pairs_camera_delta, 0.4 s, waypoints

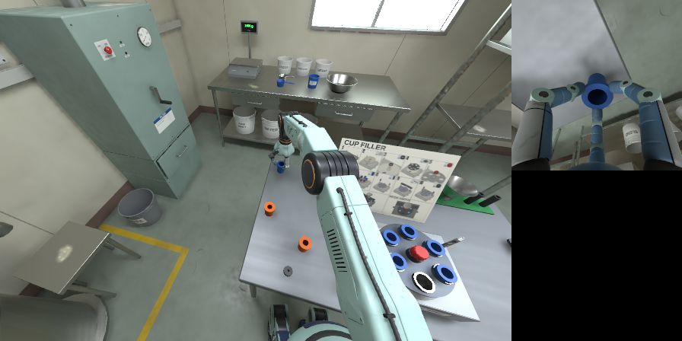R 133 -34 875, 1 66 75, -25 -73 64, 41, tips 0 -27 145, 26 14 146, -24 15 146. Base. Camera 706, 0 -66 -75

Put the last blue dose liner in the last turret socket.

position x=+72 y=+72 z=-125 rotation rx=-0.4 ry=-0.7 rz=-0.6 grip=-15 thumb thumb_x=+0 thumb_y=+23 thumb_z=-11 index index_x=-30 index_y=-17 index_z=-17 middle middle_x=+29 middle_y=-18 middle_z=-17 | base forward=+0 left=+0 turn_left=+0.0
